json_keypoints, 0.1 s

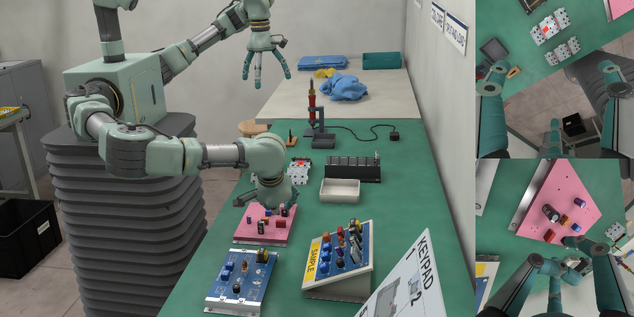R 530 -214 72, -4 53 -85, -10 84 53, 38, tips 0 28 103, 23 13 147, -23 14 147. L 417 212 311, 0 0 -100, 0 -100 0, 142, tips 0 82 147, 71 -41 147, -71 -41 147. Base. Camera 753 -1245 637, -27 89 -37, 96 26 -8
{"right": {"points": [535.1, -277.2, 173.7, 533.0, -238.3, 56.6, 526.9, -189.3, 87.4], "thumb": [0.0, 28.1, 102.7], "index": [22.8, 13.0, 146.8], "middle": [-23.2, 13.7, 146.8]}, "left": {"points": [417.0, 211.9, 431.0, 416.9, 130.7, 311.1, 417.0, 292.8, 310.9], "thumb": [0.0, 82.0, 146.6], "index": [71.1, -41.0, 146.5], "middle": [-71.1, -41.0, 146.5]}, "base": [0.0, 0.0, 0.000]}

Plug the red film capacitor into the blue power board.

{"right": {"points": [535.2, -246.8, 201.6, 538.0, -240.4, 78.3, 522.2, -186.8, 94.5], "thumb": [0.0, 28.1, 101.7], "index": [22.8, 13.3, 147.1], "middle": [-23.6, 13.7, 147.3]}, "left": {"points": [417.3, 212.7, 430.7, 417.1, 131.4, 310.9, 417.2, 293.5, 310.6]}, "base": [-0.1, 0.1, 0.000]}
